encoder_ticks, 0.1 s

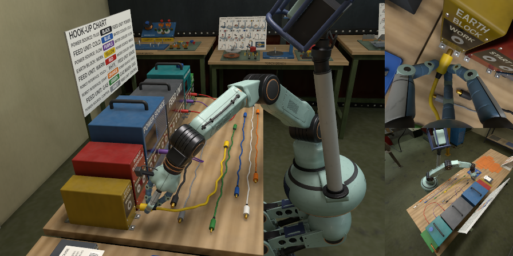R joints -55 36 61 -37 57 159, 497 508 74, 50 8 -86, 0 -100 -9, 11, tips 0 -30 146, 4 1 147, -5 1 147. Torso joints 82. Base. Camera 200 1225 719, 19 -87 -46, -98 -18 -5
1427,2458,2747,1623,2693,3862,11,0,-30,146,4,1,147,-5,1,147,82,0,0,2048

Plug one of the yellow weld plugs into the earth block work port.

1434,2465,2732,1630,2696,3849,32,0,-2,133,-31,-18,113,29,-17,113,82,0,0,2048
